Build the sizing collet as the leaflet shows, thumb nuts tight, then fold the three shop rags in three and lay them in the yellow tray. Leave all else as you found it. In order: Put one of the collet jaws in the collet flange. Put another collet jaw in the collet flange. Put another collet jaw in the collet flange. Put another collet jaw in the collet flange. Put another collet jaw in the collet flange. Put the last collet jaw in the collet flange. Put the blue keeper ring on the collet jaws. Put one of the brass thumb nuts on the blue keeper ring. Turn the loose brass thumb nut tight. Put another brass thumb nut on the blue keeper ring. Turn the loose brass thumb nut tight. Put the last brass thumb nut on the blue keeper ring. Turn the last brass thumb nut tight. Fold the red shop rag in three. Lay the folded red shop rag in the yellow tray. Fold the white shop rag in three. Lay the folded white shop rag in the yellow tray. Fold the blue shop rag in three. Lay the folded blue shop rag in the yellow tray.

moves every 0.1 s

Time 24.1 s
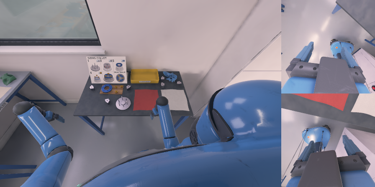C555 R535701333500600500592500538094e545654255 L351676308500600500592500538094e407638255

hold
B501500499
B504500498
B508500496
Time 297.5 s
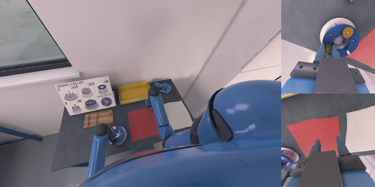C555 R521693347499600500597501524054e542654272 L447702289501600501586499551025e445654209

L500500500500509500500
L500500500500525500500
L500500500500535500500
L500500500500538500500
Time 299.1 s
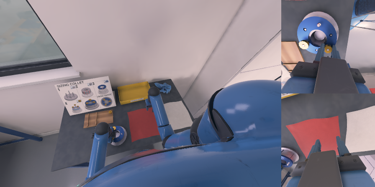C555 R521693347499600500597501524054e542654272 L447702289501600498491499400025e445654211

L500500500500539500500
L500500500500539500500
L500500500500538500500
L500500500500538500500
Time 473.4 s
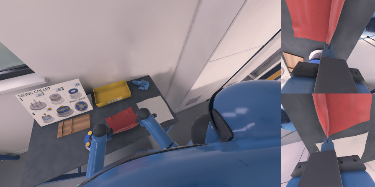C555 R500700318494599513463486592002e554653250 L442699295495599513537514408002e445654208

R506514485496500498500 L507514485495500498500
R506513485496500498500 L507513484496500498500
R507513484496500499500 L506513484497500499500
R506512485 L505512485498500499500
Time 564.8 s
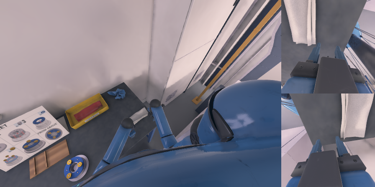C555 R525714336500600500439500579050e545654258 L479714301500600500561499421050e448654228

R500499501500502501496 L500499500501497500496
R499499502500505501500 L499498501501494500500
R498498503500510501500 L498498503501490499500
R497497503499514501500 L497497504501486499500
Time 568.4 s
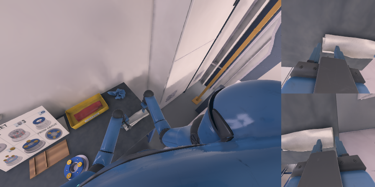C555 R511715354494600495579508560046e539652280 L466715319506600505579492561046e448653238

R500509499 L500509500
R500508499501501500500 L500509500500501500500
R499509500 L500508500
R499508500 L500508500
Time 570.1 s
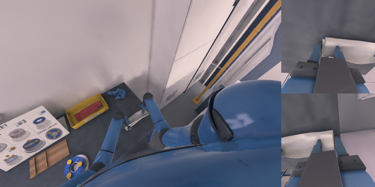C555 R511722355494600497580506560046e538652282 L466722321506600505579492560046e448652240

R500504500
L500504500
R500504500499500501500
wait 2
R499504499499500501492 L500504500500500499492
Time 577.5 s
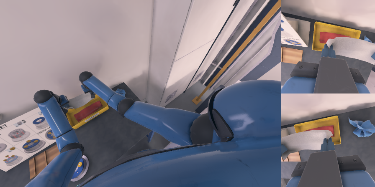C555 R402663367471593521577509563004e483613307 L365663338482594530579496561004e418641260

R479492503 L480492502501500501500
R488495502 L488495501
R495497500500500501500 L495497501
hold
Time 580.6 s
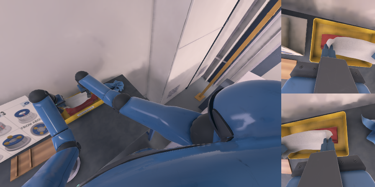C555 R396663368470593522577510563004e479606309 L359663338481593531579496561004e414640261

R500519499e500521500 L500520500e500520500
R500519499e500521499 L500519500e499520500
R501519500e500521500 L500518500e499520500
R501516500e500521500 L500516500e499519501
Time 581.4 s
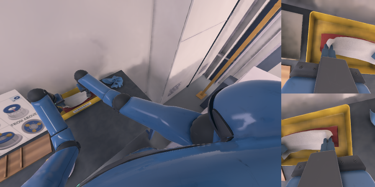C555 R396661368470593522577510563004e479605308 L359661338481593531579496561004e414638262

R501501499
hold
hold
hold
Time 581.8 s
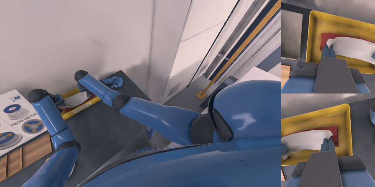C555 R396661368470593522577510563004e479605308 L359661338481593531579496561004e414638262

R500501500 L500501500
R500502500 L500502500
R501504500 L500504500500500499500
R501506500 L500506500
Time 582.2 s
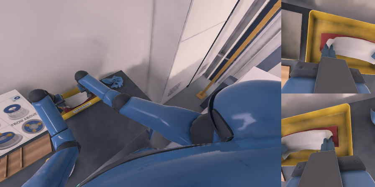C555 R396662368470593522577510563004e479605309 L359662338482593531579495561004e414638262

R500507500 L499506500501500500500
R500506500 L499506499501501500500
R501506500 L499506500
R501507500 L500506500500500499500
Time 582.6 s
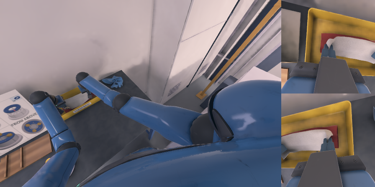C555 R396665368470593522577510563004e479605309 L359665338483593532580494560004e414639260

R500505500 L501504500
R500503500 L500503500
hold
hold
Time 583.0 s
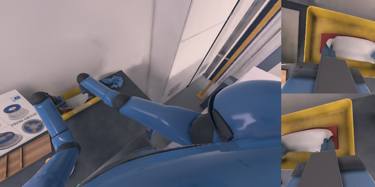C555 R396667368470593522577510563004e478605309 L358667338484593532580493560004e414639260

hold
hold
hold
L501499500
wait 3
R500499500500500500540 L500500500501500500540
R500499500500500500540 L500500500501500500540
R500500500500500500540 L500499500500500500540
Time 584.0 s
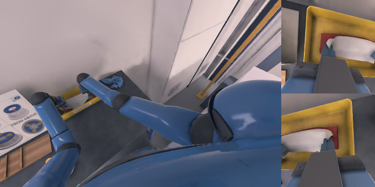C555 R396667368470593522577510563004e478605309 L359667339484593533580493560004e414639260

R500500499500500500540 L500499500500500500540
R500500499500500500531 L500500500500500500535
hold
hold
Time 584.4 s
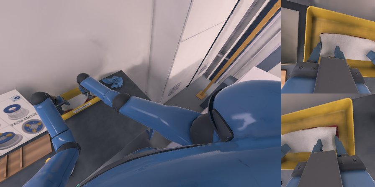C555 R396667368470593522577510563044e478605309 L359667339484593533580493560048e414639260

hold
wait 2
R501499501
L500499499
R502499501 L498499498
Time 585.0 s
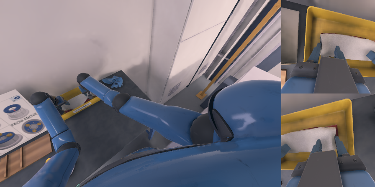C555 R396667368470593522577510563048e478605309 L359666339484593533580493560048e414639260

R504499502 L497499497500500501500
R505499503 L496499496
R505499504500500499500 L496499496
R504499504 L496499496499500501500
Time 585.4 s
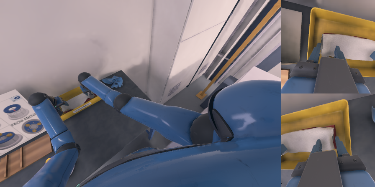C555 R398666370471593522577509563048e479606309 L357666337483593533580494560048e414639259

R504498503 L495499496
R504498503501501500500 L496500497
R503499502 L498500498
L499499498
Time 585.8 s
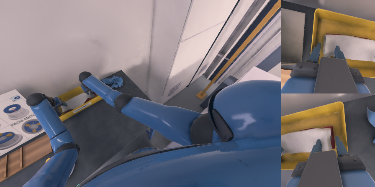C555 R399666371471593523577508563048e480607309 L355666336482593532580495560048e413639259

hold
hold
hold
R502495499500500500492
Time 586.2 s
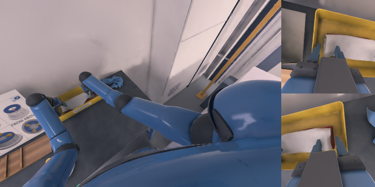C555 R400666371471593523577508563048e481607309 L355666335482593532580495560048e413639259

R504489497
R507480495
R509472493
R513470494500500500494
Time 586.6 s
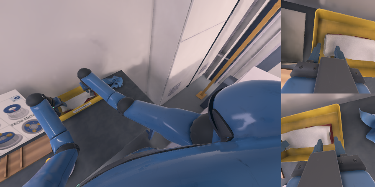C555 R402657369471593523577508563040e483612308 L355666335482593532580495560048e413639259

R516472496499500500500
R522479501498500503500
R527486507498500505500
R530490510498500506500
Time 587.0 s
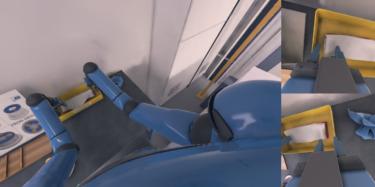C555 R413647370466592521577514563037e489619308 L355666336482593532580495560048e413639259

R530491510498500506500
R530492510498500506500
R530492510498499506500
R530493511498499506500 L500500500
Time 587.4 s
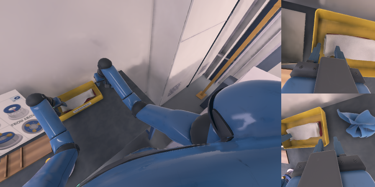C555 R427644374457588518574523563037e499626310 L355666336482593532580495560048e413639259

R530495512497500506500
R529499513497500508500
R527502515497500510500
R527504516497500510500
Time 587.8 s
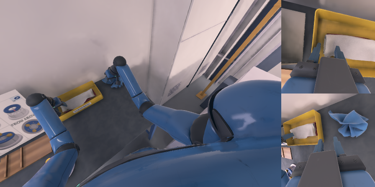C555 R440643381446583515571536561037e510630312 L355666336482593532580495560048e413639259

R527504516496500510500
R527504516496500510500
R526504517497500510500
R526504516497500510500
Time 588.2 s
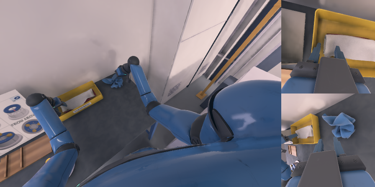C555 R451645388433574510564550559037e520633315 L355666336482593532580495560048e413639259

R527505516497500510500
R526506518497500510500
R523507519496500511500
R518510522496500512500
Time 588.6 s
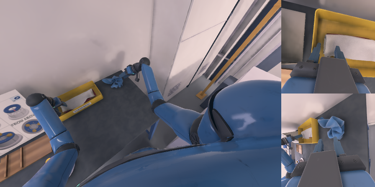C555 R462648396422562506554563556037e528633318 L355666336482593532580495560048e413639259

R512514523496500512500
R504517522496500511500
R498518518497501509500
R495514510499501505500
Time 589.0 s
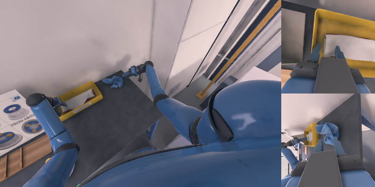C555 R464655405414550503544573552037e531628324 L355666336482593532580495560048e413639259

R493509502
R495504499500500500500
hold
hold
hold
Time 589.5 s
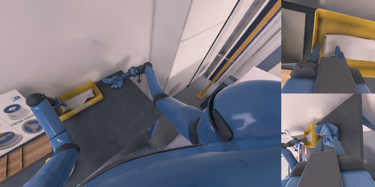C555 R462658405413549503543574552037e531627325 L355666336482593532580495560048e413639259

R499501500
R498502500
R497503500
R496505499
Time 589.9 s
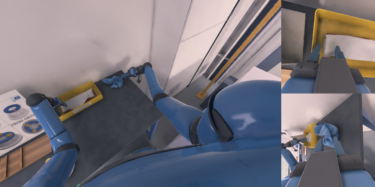C555 R461659405413549503543574552037e530627326 L355666336482593532580495560048e413639259

R495506499
R494506500
R494505500
R493504500
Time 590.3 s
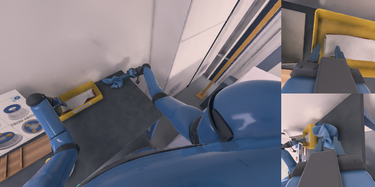C555 R459662405413549503543574552037e529626326 L355666336482593532580495560048e413639259

R493504499
R493503499
R493503500
R493503500
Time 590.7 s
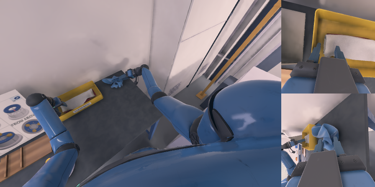C555 R456663405413549503543574552037e527625327 L355666336482593532580495560048e413639259

R494502499
R496501500
R499500500
hold
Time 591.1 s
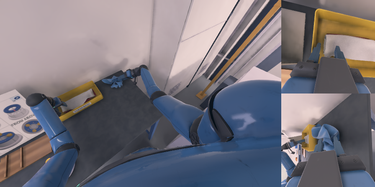C555 R454664405413549503543574552037e526624327 L355666336482593532580495560048e413639259

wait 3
R500499500500500500492
hold
R500500500
hold
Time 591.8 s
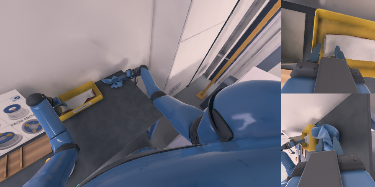C555 R454664405413549503543574552032e526624327 L355666336482593532580495560048e413639259

R500500500500500500492
hold
R500499500500500500492
hold
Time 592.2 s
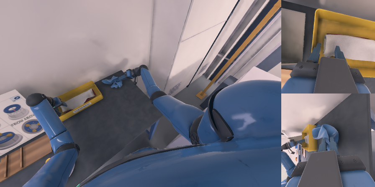C555 R454664405413549503543574552013e526624327 L355666336482593532580495560048e413639259

R500499499500500500495
R500500499
R500500500500500500497
hold
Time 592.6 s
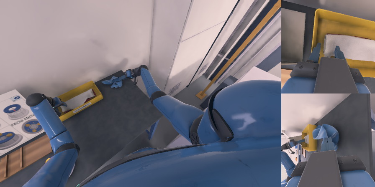C555 R454664405413549503543574552002e526624327 L355666336482593532580495560048e413639259

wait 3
R499500499
hold
hold
R500500500
hold
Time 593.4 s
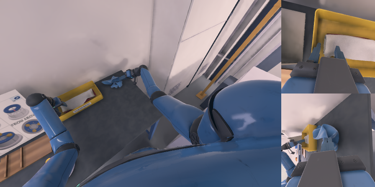C555 R453664405413549503543574552002e526624327 L355666336482593532580495560048e413639259

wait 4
R500498500 L500498500
R500495500e500496500 L500494500e500495500
R500489500e500489500 L500489500e500489500
R500484500e500484500 L500484499e501484499
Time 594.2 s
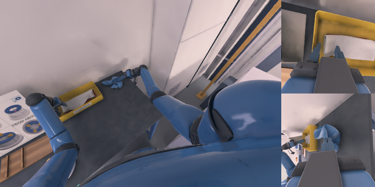C555 R453664405413549503543574552002e526623327 L355666336482593532580495560048e413638259

R500480499e500482499 L501480499e500481500
R500475499e500482499 L501476499e500479501
R500476500e500481499 L500476500e499479501
R501480500e500481500 L500479500e500480500
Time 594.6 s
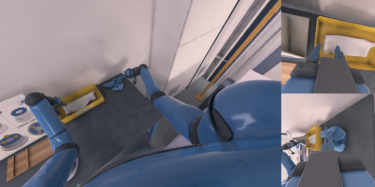C555 R453662405413549503543573552002e526623327 L355664336482593532580495560048e413638260

R500481500e500481500 L500481500e500480500
R500480500e500481500 L500480500e500480500
R500479500e500481499 L500479500e500480500
R500480499e500481499 L500480500e500481500
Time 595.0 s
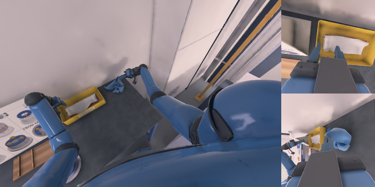C555 R453662405413549503543574552002e526624327 L355664335482593532580495560048e413639259

R500482499e500481500 L500482500e500481500
R500481500e500481500 L500481500e500481500
R500480500e500481500 L500481500e500481500
R501480500e500481500 L500480500e500481500
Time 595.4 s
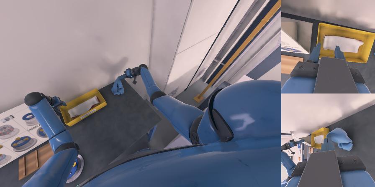C555 R453662405413549503543574552002e526624327 L355664336482593532580495560048e413639260

R501482500e500481500 L500481499e501481499
R500481500e500481500 L500481499e501481499
R500480499e500481500 L500481500e500481500
R500480499e500481499 L500480500e500481500
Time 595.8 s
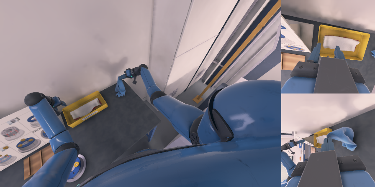C555 R453662405413549503543574552002e526624327 L355664336482593532580495560048e413639260

R500481500e500481500 L500481500e500481500
R500481500e500481500 L500481500e500481500
R500481500e500481500 L500481500e501481500
R500483500e500481500 L501483500e501481499
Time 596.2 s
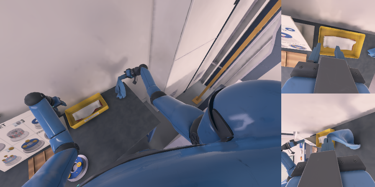C555 R453662405413549503543574552002e526624327 L355664336482593532580495560048e413639260

R500487500e500480501 L501487499e502483498
R500492500e500486500 L500492499e501488498
hold
R500499499
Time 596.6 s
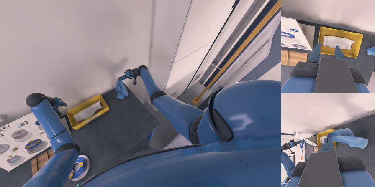C555 R453664405413549503543574552002e526624327 L355666336482593532580495560048e413639259

R500499500
hold
hold
hold
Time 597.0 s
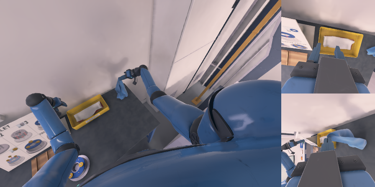C555 R453664405413549503543574552002e526624327 L355666335482593532580495560048e413639259

hold
hold
hold
hold
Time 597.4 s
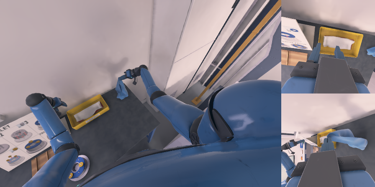C555 R453664405413549503543574552002e526624327 L355666336482593532580495560048e413639259

hold
hold
hold
hold
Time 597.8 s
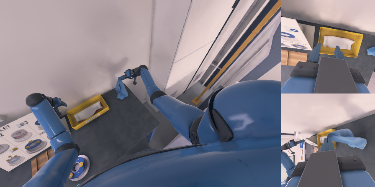C555 R453664405413549503543574552002e526624327 L355666336482593532580495560048e413639259

hold
hold
hold
hold
